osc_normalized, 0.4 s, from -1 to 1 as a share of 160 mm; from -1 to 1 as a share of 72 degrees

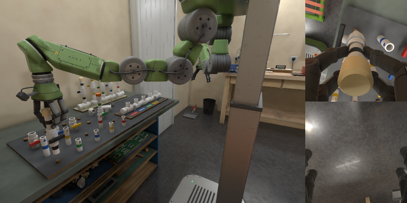R 259 -537 168, 0 -1 -100, 99 -16 0, 126, tips 18 -74 147, 18 74 147, -18 74 147, -18 -74 147. L 459 589 172, 0 0 -100, 96 28 0, 16, tips 19 15 147, 18 -16 146, -18 -7 143, -18 6 143. Base. Camera -130 823 417, 52 -79 -31, -84 -55 -2

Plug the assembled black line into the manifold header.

[0.021, -0.036, -0.026, 0.005, 0.003, 0.000, -1.00, 0.000, 0.000, 0.000, 0.000, 0.000, 0.000, 0.000, 0.000, 0.000, 0.000, 0.000, 0.000, 0.018, -0.036, 0.012, 0.003, 0.002, 0.000, 0.99, 0.000, 0.000, 0.000, 0.000, 0.000, 0.000, 0.000, 0.000, 0.000, 0.000, 0.000, 0.000, 0.215, -0.321, 0.001]
